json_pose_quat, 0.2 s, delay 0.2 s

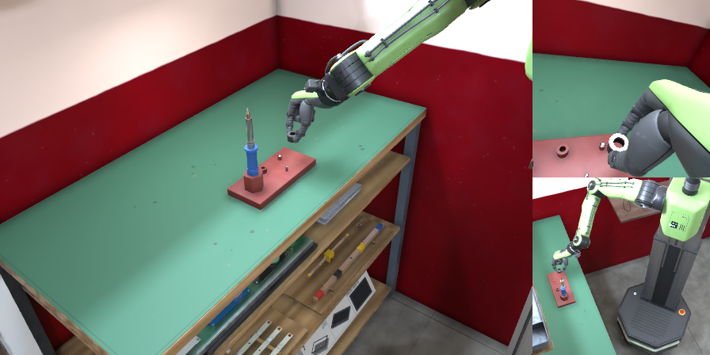R 328 -532 104, 34 5 -94, 26 -96 4, 9, tips 15 31 124, 15 66 125, 7 44 64, -10 42 56. Base. Camera 469 439 680, -6 -81 -58, -99 11 -5
{"arm": {"position": [0.328, -0.532, 0.104], "rotation": [0.002, -0.976, -0.133, -0.173], "gripper": 0.009, "thumb": [0.015, 0.031, 0.124], "index": [0.015, 0.066, 0.125], "middle": [0.007, 0.044, 0.064], "ring": [-0.010, 0.042, 0.056]}, "base": [0.000, 0.000, 0.000]}

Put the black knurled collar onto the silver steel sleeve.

{"arm": {"position": [0.371, -0.498, 0.181], "rotation": [-0.060, -0.983, -0.027, -0.174], "gripper": 0.000, "thumb": [0.016, 0.043, 0.121], "index": [0.017, 0.054, 0.122], "middle": [0.007, 0.044, 0.063]}}
